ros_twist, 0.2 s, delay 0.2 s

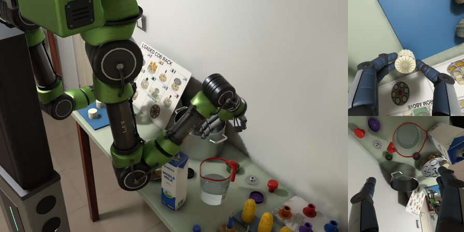R 445 -320 1167, 18 29 -94, -86 50 -1, 126, tips 0 -75 145, 12 74 147, -12 74 147. L 532 288 928, 0 1 -100, 67 74 1, 35, tips 0 26 145, 12 -25 146, -12 -26 146. Base. Camera -398 -859 1902, 61 55 -57, 69 -72 3

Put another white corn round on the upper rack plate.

right_twist: {linear: {x: 0.000, y: 0.000, z: 0.000}, angular: {x: 0.00, y: 0.00, z: 0.00}}
right_gripper: {position: 0.126}
right_thumb: {thumb_x: 0.000, thumb_y: 0.000, thumb_z: 0.000}
right_index: {index_x: 0.000, index_y: 0.000, index_z: 0.000}
right_middle: {middle_x: 0.000, middle_y: 0.000, middle_z: 0.000}
left_twist: {linear: {x: -0.067, y: -0.220, z: 0.045}, angular: {x: 0.00, y: 0.00, z: 0.00}}
left_gripper: {position: 0.020}
left_thumb: {thumb_x: 0.000, thumb_y: 0.000, thumb_z: 0.000}
left_index: {index_x: 0.000, index_y: 0.000, index_z: 0.000}
left_middle: {middle_x: 0.000, middle_y: 0.000, middle_z: 0.000}
cmd_vel: {linear: {x: 0.000, y: 0.000}, angular: {z: 0.00}}
